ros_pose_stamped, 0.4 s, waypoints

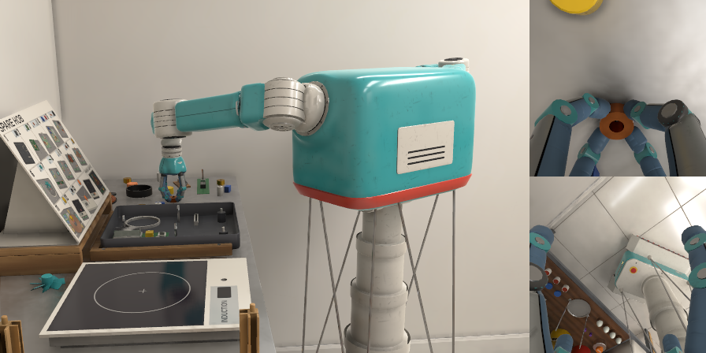R 391 -302 928, -1 1 -100, -93 37 1, 126, tips 0 -73 123, 72 0 123, 0 72 123, -72 0 123. L 584 290 815, -1 0 -100, 25 -97 0, 22, tips 0 16 123, 18 0 123, 0 -19 123, -18 0 122. Base. Camera -974 1045 1296, 80 -56 -24, -58 -82 0
right_pose: {position: {x: 0.3914, y: -0.3021, z: 0.9276}, orientation: {x: 0.563, y: -0.827, z: -0.004, w: 0.002}}
right_gripper: {position: 0.1261}
right_thumb: {thumb_x: 0.0000, thumb_y: -0.0726, thumb_z: 0.1232}
right_index: {index_x: 0.0724, index_y: 0.0000, index_z: 0.1233}
right_middle: {middle_x: 0.0000, middle_y: 0.0724, middle_z: 0.1233}
right_ring: {ring_x: -0.0724, ring_y: 0.0000, ring_z: 0.1233}
left_pose: {position: {x: 0.5837, y: 0.2898, z: 0.8151}, orientation: {x: 0.992, y: 0.125, z: -0.004, w: 0.001}}
left_gripper: {position: 0.0216}
left_thumb: {thumb_x: 0.0000, thumb_y: 0.0161, thumb_z: 0.1231}
left_index: {index_x: 0.0176, index_y: 0.0000, index_z: 0.1225}
left_middle: {middle_x: 0.0000, middle_y: -0.0189, middle_z: 0.1226}
left_ring: {ring_x: -0.0175, ring_y: 0.0000, ring_z: 0.1223}
base: {forward: 0.0000, left: 0.0000, turn_left: 0.000}

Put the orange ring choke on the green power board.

right_pose: {position: {x: 0.3913, y: -0.3021, z: 0.9276}, orientation: {x: 0.563, y: -0.827, z: -0.005, w: 0.002}}
left_pose: {position: {x: 0.5726, y: 0.2971, z: 0.8501}, orientation: {x: 0.992, y: 0.123, z: -0.004, w: 0.001}}
left_gripper: {position: 0.0066}
left_thumb: {thumb_x: 0.0000, thumb_y: 0.0021, thumb_z: 0.1156}
left_index: {index_x: -0.0013, index_y: 0.0000, index_z: 0.1119}
left_middle: {middle_x: 0.0000, middle_y: 0.0005, middle_z: 0.1120}
left_ring: {ring_x: 0.0008, ring_y: 0.0000, ring_z: 0.1125}
base: {forward: -0.0002, left: 0.0000, turn_left: 0.000}
